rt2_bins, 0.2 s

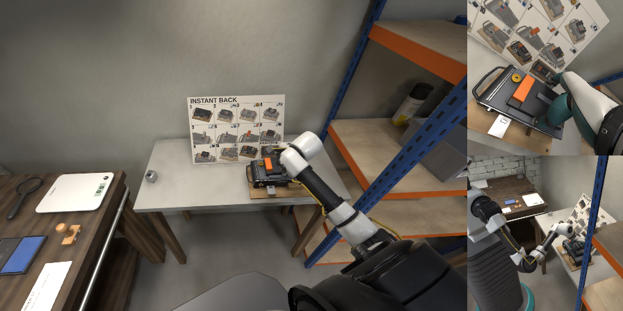R 448 -441 949, 0 0 -100, 92 -39 0, 79, tips 16 1 124, 23 95 125, 6 95 126, -10 43 56, -22 42 51. Base. Head -26 46. Camera 65 -40 1537, 63 -30 -72, -44 -90 0

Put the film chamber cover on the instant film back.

0 128 128 134 128 128 128 14 128 121 128 128 133 128 128 134 128 128 128 129 128 127 129 128 128 128 128 128
